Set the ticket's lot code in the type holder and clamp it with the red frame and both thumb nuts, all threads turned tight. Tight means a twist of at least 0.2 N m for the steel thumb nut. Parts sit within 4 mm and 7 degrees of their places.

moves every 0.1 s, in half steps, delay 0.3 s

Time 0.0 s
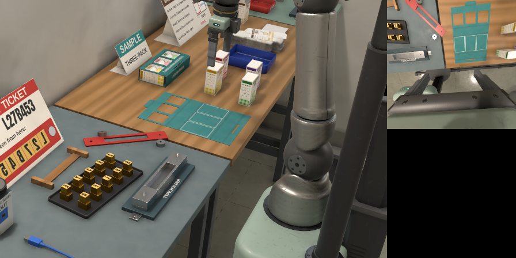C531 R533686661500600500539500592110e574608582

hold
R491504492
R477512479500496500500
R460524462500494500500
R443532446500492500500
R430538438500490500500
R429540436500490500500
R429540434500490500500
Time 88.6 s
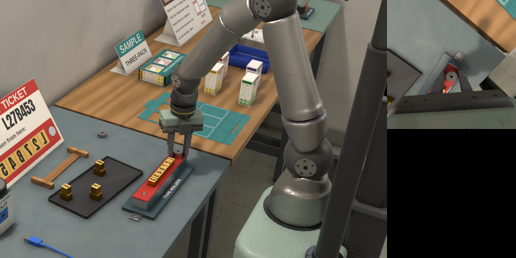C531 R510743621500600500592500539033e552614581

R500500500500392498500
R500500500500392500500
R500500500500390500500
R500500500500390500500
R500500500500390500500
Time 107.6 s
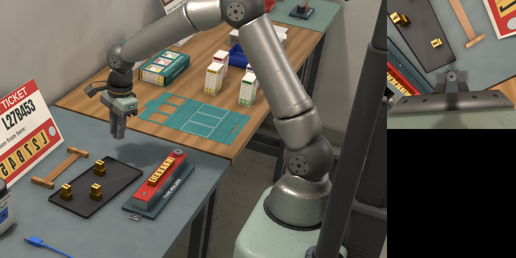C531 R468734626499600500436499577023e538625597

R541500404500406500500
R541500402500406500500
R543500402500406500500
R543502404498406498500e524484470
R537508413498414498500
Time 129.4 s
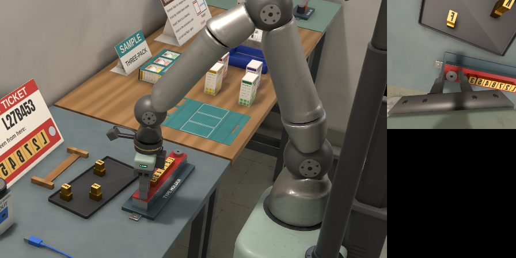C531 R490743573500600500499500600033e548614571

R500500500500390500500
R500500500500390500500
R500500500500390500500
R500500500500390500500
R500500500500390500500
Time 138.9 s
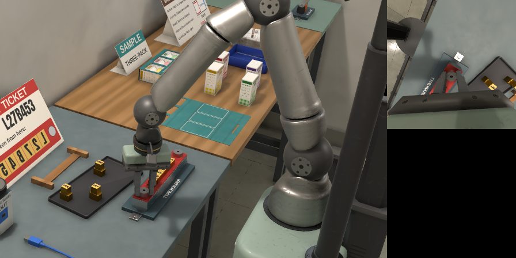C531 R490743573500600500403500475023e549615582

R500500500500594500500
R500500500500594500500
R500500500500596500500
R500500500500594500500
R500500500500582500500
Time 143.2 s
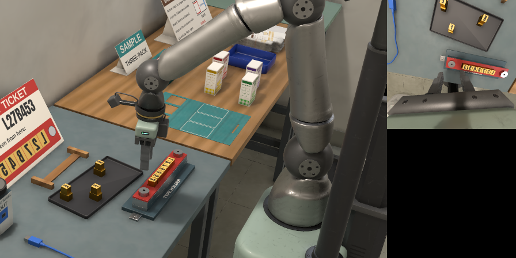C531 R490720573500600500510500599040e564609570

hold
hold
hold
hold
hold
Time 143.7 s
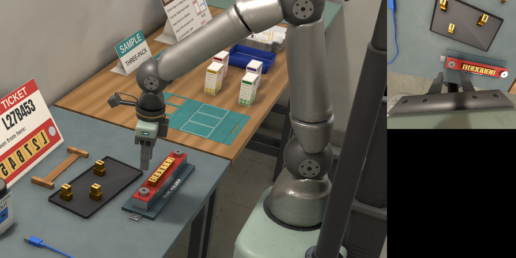C531 R490720573500600500510500599040e564609570

done
